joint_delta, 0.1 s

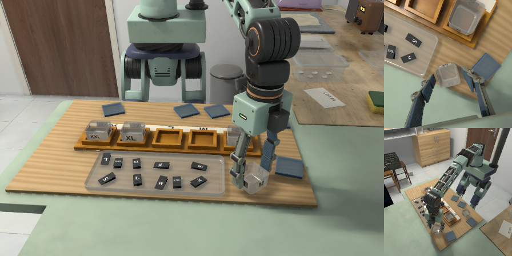R joints -25 74 -14 36 15 71 -20, 679 248 48, -1 0 -100, -59 81 0, 72. Torso joints 394. Base. Camera 1174 122 492, -83 0 -56, 0 100 0

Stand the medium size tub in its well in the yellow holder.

R500493502515502488496476 B500500500
